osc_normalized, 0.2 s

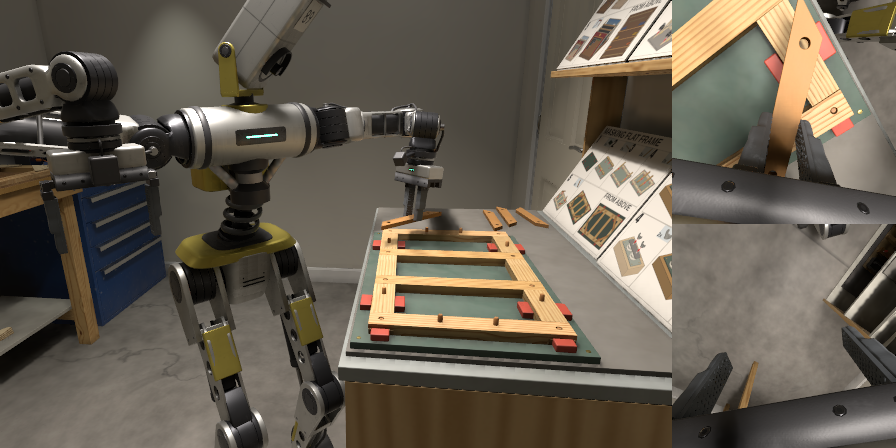R 309 -348 1046, 0 0 -100, 0 100 0, 110. L 257 312 943, -2 -13 -99, -100 5 1, 25. Base. Camera 979 -451 1234, -77 57 -29, 60 80 -2

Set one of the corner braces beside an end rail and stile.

[0.000, 0.000, 0.000, 0.000, 0.000, 0.000, -1.00, 0.004, -0.010, 0.000, -0.003, -0.003, 0.009, 1.00, 0.000, 0.000, 0.000]
